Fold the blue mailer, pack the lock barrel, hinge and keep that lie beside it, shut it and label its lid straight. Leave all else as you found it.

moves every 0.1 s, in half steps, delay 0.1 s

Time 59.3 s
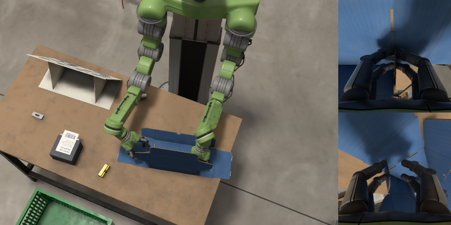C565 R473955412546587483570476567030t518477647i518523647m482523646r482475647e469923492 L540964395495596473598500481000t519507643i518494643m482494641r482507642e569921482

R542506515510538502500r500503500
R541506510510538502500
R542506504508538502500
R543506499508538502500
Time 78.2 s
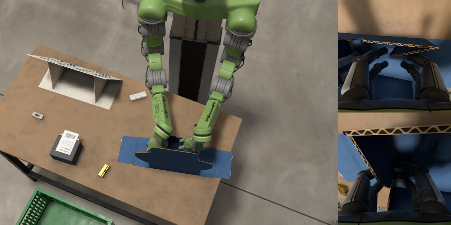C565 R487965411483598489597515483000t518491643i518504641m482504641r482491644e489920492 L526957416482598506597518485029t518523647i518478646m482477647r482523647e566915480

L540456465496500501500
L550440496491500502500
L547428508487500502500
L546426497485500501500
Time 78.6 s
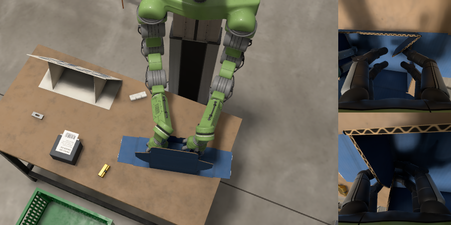C565 R487965411483598489597515483000t518491642i518504641m482504641r482491644e489920493 L534948412483598501597517484029t519523647i518478646m482477647r482523647e569911481

L568452487489500504500
L593484482493500505500
L610500482495500503500
L610506482495502503500
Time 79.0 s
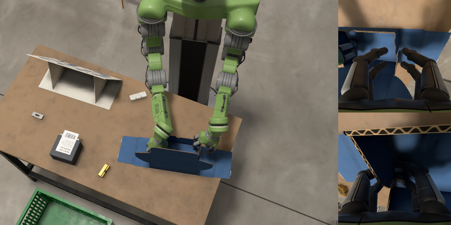C565 R487965411483598489597515483000t518492642i518504641m482504641r482491644e489920492 L550939409479598493597519483029t519523647i518478646m482477647r482523647e576910483

L608516483498506502500
L603532484500512500500e535504491
L588552487507520497500e530500482
L573570490511528496500e524504472
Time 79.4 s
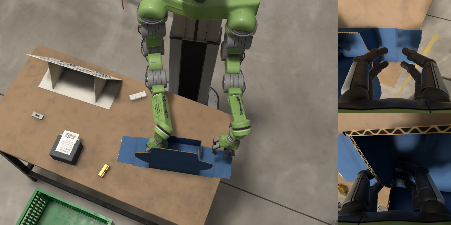C565 R487965411483598489597515483000t518491642i518504641m482504641r482491644e488920493 L572944406477597494595521476029t519523647i518478646m482477647r482523647e584910481

L563580492513534495500e519508465
L555578493513532495500e515508468
L531550496509520494500e508504479
L511520498503508496500e501504494
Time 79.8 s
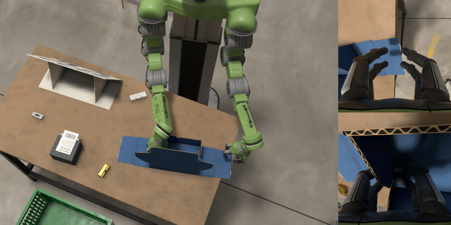C565 R487965411483598489597515483000t518491642i518504641m482504641r482491644e489920493 L584959405480598508588522459029t519523647i518478646m482477647r482523647e587911475

Le498502502
hold
L498500500500500500500
L500510498507500514500
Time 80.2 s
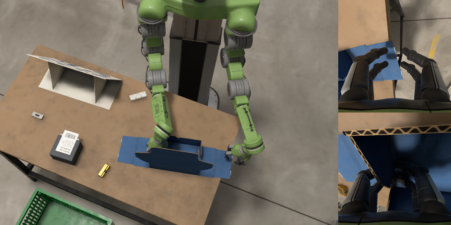C565 R487965411483598489597515483000t518491642i518504641m482504641r482491644e489920492 L585960405481598509588521457029t519523647i518478646m482477647r482523647e587911475

L501520496515500528500
L501528496518498534500
L498528498518498534500
L492524500514500529500
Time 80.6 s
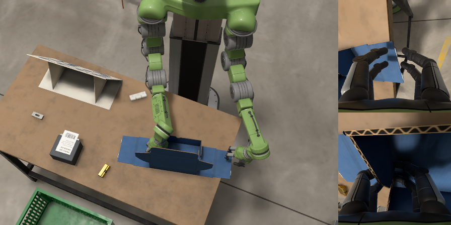C565 R487965411483598489597515483000t518491643i518504641m482504641r482491644e489920493 L584964405463591518582541461029t519523647i518478646m482477647r482523647e592909468

L482518500510500522500
L473506503504498511500
L470494506497494504500
L474478507492488500500
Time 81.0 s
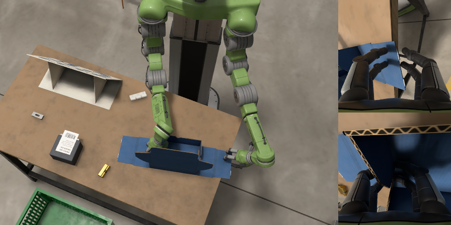C565 R487965411483598489597515483000t518491642i518504641m482504641r482491644e489920493 L580967405451584523576554464029t519523647i518478646m482477647r482523647e593908466

L481466504489482502500
L482452498487474502500
L476444495488468500500t499500500e488506547
L468430496492470498500e484498540
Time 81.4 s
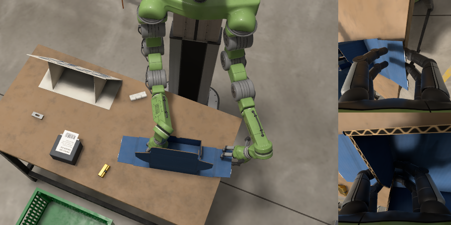C565 R487965411483598489597515483000t518491643i518504641m482504641r482491644e489920492 L576959405449585508581551471030t519523647i518478646m482477647r482523647e591910476

L466428497496476497500
L476450497
L490482498500496500500
hold
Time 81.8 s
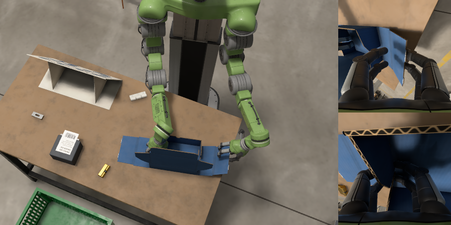C565 R487965411483598489597515483000t518491643i518504641m482504641r482491644e489920493 L571948404450587499585549482030t518523647i518478646m482477647r482524647e588907479

L500500500r500498499
hold
L496496501
L482476500501500504500
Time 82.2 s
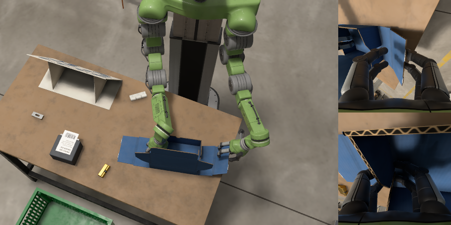C565 R487965411483598489597515483000t518491643i518504641m482504641r482491644e489920493 L571948404449586498585549482030t518523647i518478646m482477647r482524647e588907480

L465454501500502508500r500497499
L453446503501502506500
L448448506501500504500e485486501
Re498522518 L442452506e484500497
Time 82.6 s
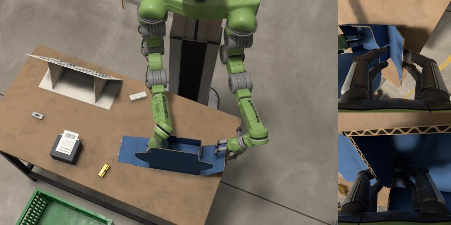C565 R487965411483598489597515483000t518491643i518504641m482504641r482491644e489920493 L564939405446584499583553482030t518523647i518478646m482477647r482524646e586903479

L442462506e482502498
L452498505499500496500r500497500
L462538505499500494500
L456548505499500494500
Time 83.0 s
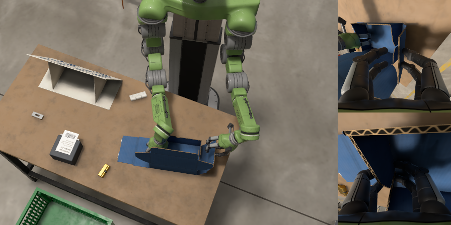C565 R487965411483598489597515483000t518491643i518504641m482504641r482491644e489920492 L554935406448585498584551482030t518523647i518478646m482477647r482523646e583906480

L443532507
L433516507
L438508506
L484488501500500500500
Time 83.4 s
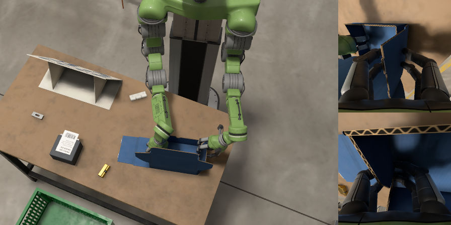C565 R487965411483598489597515483000t518491643i518504641m482504641r482491644e489920492 L542941407449586498585550482030t518523647i518478646m482477647r482522646e579909481

L540472496
L573468490
L582474490r500500499
L582478490
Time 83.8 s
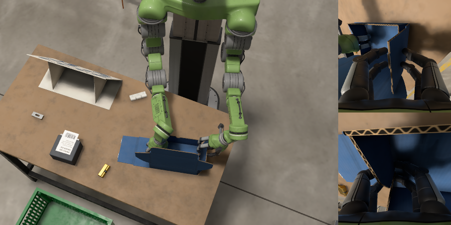C565 R487965411483598489597515483000t518491643i518504641m482504641r482491644e489920492 L550936406449586498585550482030t518523647i518478646m482477647r482522647e582905480

L582482490t500502500i500497500m500498500r500503500
L582484490t500506499i500494500m500494500r500507500
L580486490t500505500i500494500r500506501e530480484
L580486488e531482480
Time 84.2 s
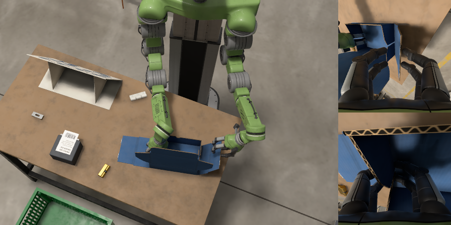C565 R487965411483598489597515483000t518491642i518504641m482504641r482491644e489920492 L567932404449586498585550482037t518527647i518474646m482474647r482526646e588900478

L574488488
L546492493r500501500
L517498497
hold
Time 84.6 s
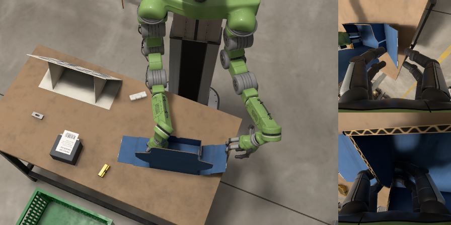C565 R487965411483598489597515483000t518491643i518504641m482504641r482491644e488920493 L580930403449586498585550482041t518529647i518471646m482471647r482529647e593897475

hold
hold
hold
L498500502
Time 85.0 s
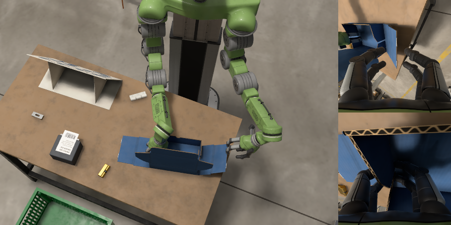C565 R487965411483598489597515483000t518491643i518504641m482504641r482491644e489920493 L580930403449586498585550482042t518529647i518471646m482471647r482529647e592897475

hold
hold
hold
L516528481509500498500
L533556466517500497500t500502500i500498500m500498500r500502500e519494447
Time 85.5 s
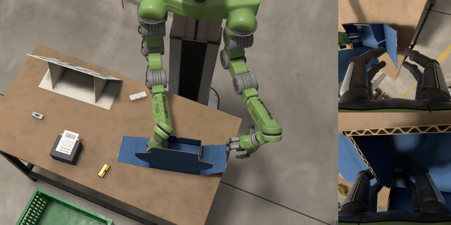C565 R487965411483598489597515483000t518491643i518504641m482504641r482491644e489920493 L580930403449586498585549482042t518529647i518471646m482471647r482529647e593897473

L533574466518500502500
L520576480511500506500m500498500
L497574495506498509500t500503500i500497500m500497500r500503500
L473562505502498513500i500498500r500502500
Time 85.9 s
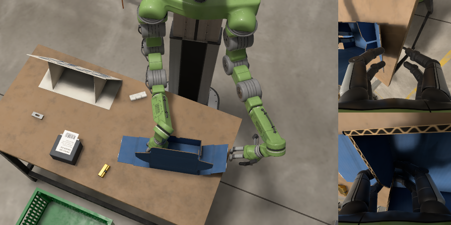C565 R487965411483598489597515483000t518491643i518504641m482504641r482491644e488920493 L585945397447584509583554487045t518531647i518469646m482469647r482531647e597901465

L441540510501500515500t500503500i500497500m500497500r500503500
L420518512501500516500
L418500512503500525500i500498500m500498500r500502500
L426490512505500534500t500501500i500498500m500498500
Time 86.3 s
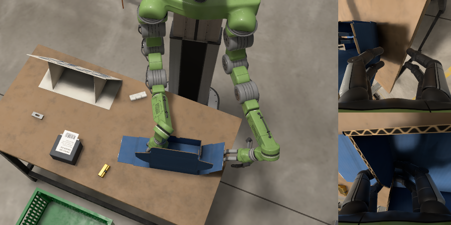C565 R487965411483598489597515483000t518491643i518504641m482504641r482491644e489920493 L573952399438578510577563488051t518534647i518467646m482467647r482533647e593906468

L431482510507500538500
L428480512507500538500t500501500r500501500
L420480512504498529500
L413484515502498519500
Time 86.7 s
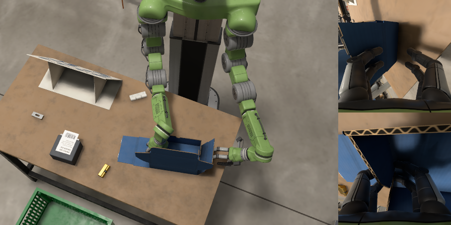C565 R487965411483598489597515483000t518491643i518504641m482504641r482491644e489920493 L558948401420559512558581491053t518535647i518466646m482466647r482534647e591907469

L414490513500500502500
L424498513497500485500m500498500
L445502509493498472500i500498501
L466508507489494465500
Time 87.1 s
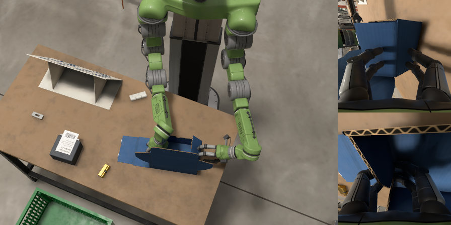C565 R487965411483598489597515483000t518491643i518504641m482504641r482491644e489920493 L542946404422561511560579491052t518535647i518467646m482466646r482535647e584909474

L479512504488492461500m500500501
L485516503488494461500t500499500i500500501m500502500r500499500
L487518502490496461500t500496499i500506499m500506499r500494499
L489522502492498460500t500493498i500510498m500509498r500490498
